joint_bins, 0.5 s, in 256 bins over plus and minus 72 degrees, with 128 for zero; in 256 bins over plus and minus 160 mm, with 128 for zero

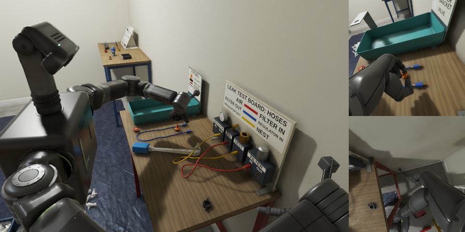R joints 90 50 -73 66 96 -87 56, 571 -305 1052, -30 62 -72, 74 -32 -59, 96, tips 15 -12 123, 21 106 124, 4 106 125, -13 107 122, -28 104 102. L joints 75 56 -80 101 49 -112 160, 489 400 928, 35 7 -93, 38 -92 7, 8, tips 17 -31 106, 18 -63 108, 7 -44 74, -10 -40 66, -22 -39 59. Torso joints 303. Base. Camera 258 -570 1549, 15 85 -51, 98 -18 0

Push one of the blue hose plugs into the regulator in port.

128 128 128 128 128 128 128 255 128 128 128 128 128 128 128 128 128 128 128 128 128 128 128 121 126 124 129 121 129 134 21 128 128 128 128 128 128 128 128 128 128 128 128 128 128 128 129 128 128 128
